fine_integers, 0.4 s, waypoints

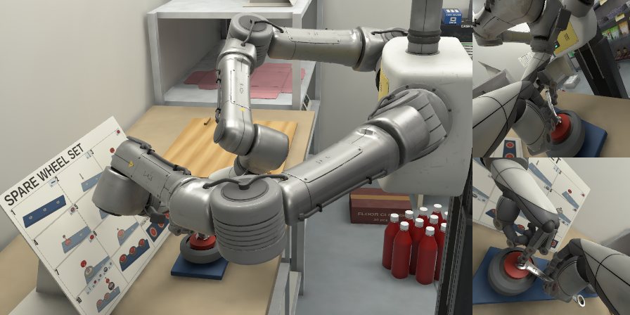R 461 168 73, 3 -6 -100, 89 -46 6, 9, tips 16 36 134, 26 62 135, 7 61 135, -11 47 60. L 494 233 76, -24 -25 -94, 46 82 -33, 0, tips 23 -48 87, 19 -52 135, 7 -47 80, -11 -44 71. Base. Camera 186 1227 708, 20 -89 -41, -98 -20 -4
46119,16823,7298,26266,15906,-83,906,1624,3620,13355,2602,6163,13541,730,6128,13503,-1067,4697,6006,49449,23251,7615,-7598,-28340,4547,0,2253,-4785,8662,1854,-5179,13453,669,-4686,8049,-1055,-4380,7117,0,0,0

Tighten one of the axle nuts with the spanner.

46000,16298,7299,26260,15920,-91,0,1123,4915,12862,2421,5404,13236,613,5534,13208,-1065,4631,6036,49451,23247,6890,-7603,-28363,4480,0,2234,-4800,8666,1827,-5022,13399,668,-4684,8038,-1053,-4380,7107,4,-20,-2
